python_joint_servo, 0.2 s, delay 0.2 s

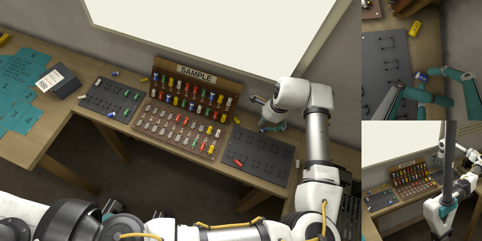R joints 81 77 -70 81 -95 85 -130, 571 -521 32, 15 0 -99, 69 -72 10, 50, tips 0 53 154, 17 10 199, -18 10 200. Torso joints 248. Base. Camera 95 -335 873, 45 13 -88, 24 -97 -2
arm.servo_j([1.415, 1.345, -1.215, 1.421, -1.665, 1.486, -2.275])
arm.gripper.move(0.050)
arm.move_thumb(0.000, 0.053, 0.154)
arm.move_index(0.017, 0.010, 0.199)
arm.move_middle(-0.018, 0.010, 0.200)
torso.move(0.248)
base.move(0.000, 0.000, 0.000)

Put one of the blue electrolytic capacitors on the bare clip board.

arm.servo_j([1.376, 1.363, -1.227, 1.425, -1.658, 1.437, -2.278])
arm.move_middle(-0.018, 0.011, 0.200)
